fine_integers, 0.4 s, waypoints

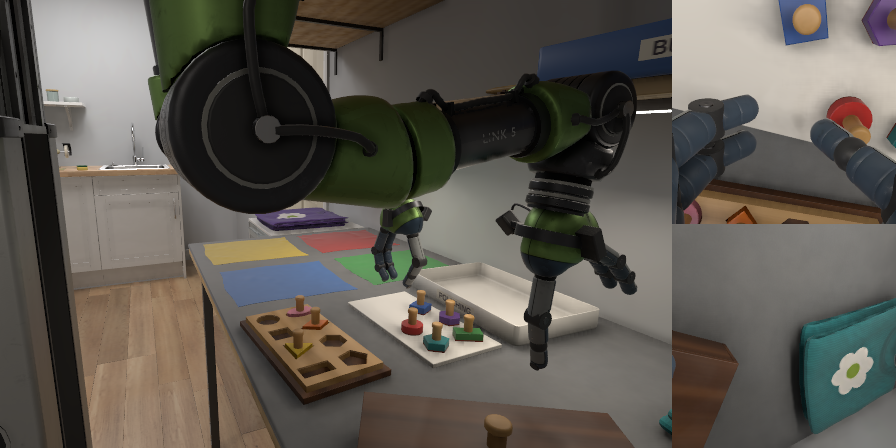R 482 -221 947, 48 0 -88, 88 0 48, 126, tips 0 -75 146, 12 74 147, -12 74 147. L 465 127 892, 0 2 -100, 19 -98 -2, 31, tips 0 24 146, 12 -23 147, -12 -23 146. Base. Camera 26 -508 1147, 43 88 -20, 90 -43 1
48187,-22110,94690,19422,19420,4932,12610,0,-7483,14560,1151,7361,14675,-1152,7361,14675,46505,12715,89247,-31063,-3034,-16,3061,0,2441,14550,1152,-2318,14666,-1151,-2341,14634,0,0,0

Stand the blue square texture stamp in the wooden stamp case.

48205,-22111,94680,19417,19414,4935,12610,0,-7483,14560,1151,7360,14675,-1152,7360,14675,52357,12658,86145,-31241,-2681,60,3053,0,2433,14554,1151,-2383,14688,-1151,-2372,14629,2,-1,0
